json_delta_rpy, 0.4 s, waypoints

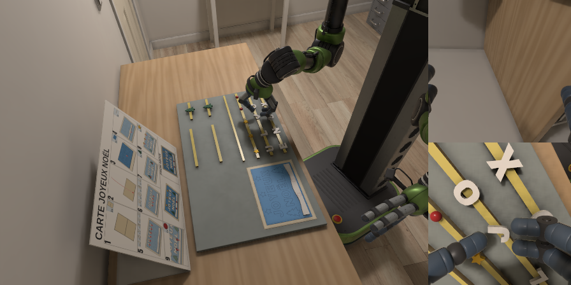R 428 -161 37, 2 -2 -100, -66 75 -2, 22, tips 0 -20 129, 12 19 131, -12 19 131. L 492 370 144, 94 -5 -34, -34 2 -94, 126, tips 0 75 145, 12 -74 147, -12 -74 147. Base. Camera 869 469 776, -25 -61 -76, -88 47 -9

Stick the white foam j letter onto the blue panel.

{"right": {"position": {"x": -0.1, "y": -0.5, "z": -14.8}, "rotation": {"roll": -0.1, "pitch": 0.0, "yaw": 0.1}, "thumb": {"thumb_x": 0.0, "thumb_y": -0.1, "thumb_z": -0.1}, "index": {"index_x": 0.0, "index_y": -0.1, "index_z": -0.1}, "middle": {"middle_x": 0.0, "middle_y": 0.1, "middle_z": -0.1}}, "left": {"position": {"x": 0.0, "y": 0.1, "z": -0.1}, "thumb": {"thumb_x": 0.0, "thumb_y": -0.1, "thumb_z": 0.1}}, "base": {"forward": 0.1, "left": 0.1, "turn_left": 0.0}}
